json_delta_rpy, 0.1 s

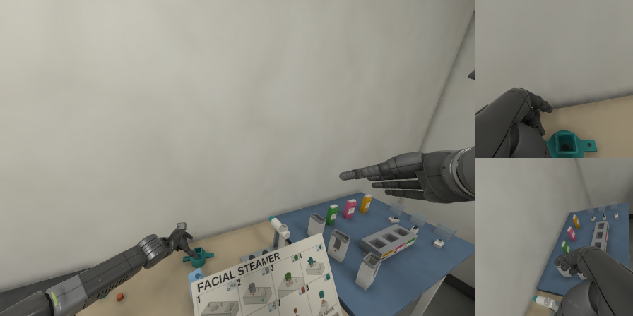R 290 -372 534, 85 22 -49, 17 -97 -15, 96, tips 15 -12 123, 21 106 124, 4 106 125, -13 107 122, -28 104 102. L 648 -39 94, 5 -61 -79, -100 -9 0, 61, tips 15 5 125, 15 -99 126, 6 -44 74, -10 -40 66, -21 -39 60. Base. Head -20 16. Camera 101 -34 664, 89 -33 -32, -34 -94 1

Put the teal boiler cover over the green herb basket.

{"left": {"position": {"x": 0.1, "y": -2.9, "z": -9.6}, "grip": 0.59, "thumb": {"thumb_x": -0.1, "thumb_y": -4.0, "thumb_z": 0.0}, "index": {"index_x": -0.1, "index_y": 3.9, "index_z": 0.0}}}
